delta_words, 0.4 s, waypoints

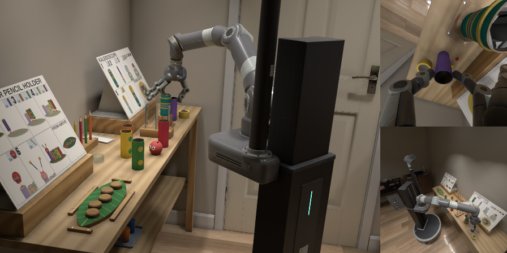R -63 498 2086, -5 98 16, -97 -1 -25, 41, tips 0 -34 176, 30 125 157, 0 31 178, -30 125 157. Base. Camera 612, 1 29 96, 100 -4 0

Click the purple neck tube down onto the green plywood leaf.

R right 0 tipaway 0 close 18t500510497i500493506m500485496r500493506 B500500500
